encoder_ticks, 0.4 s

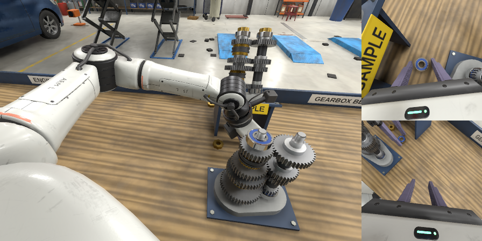R joints 96 42 -86 77 -74 76 -31, 593 -173 145, 19 41 -89, 91 -41 0, 46. L joints 89 41 -98 100 -106 57 32, 567 124 19, 38 -24 -89, -53 -85 0, 63. Torso joints 318. Base. Head 40 40. Camera 135 55 457, 58 49 -64, 65 -76 0
3138,2529,1073,2927,1207,2907,1696,46,3063,2515,928,3180,843,2702,2410,63,318,0,0,2048,2505,2505

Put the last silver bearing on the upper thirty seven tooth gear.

3137,2529,1073,2927,1207,2907,1696,45,3063,2514,928,3179,843,2702,2410,23,318,0,0,2048,2505,2505
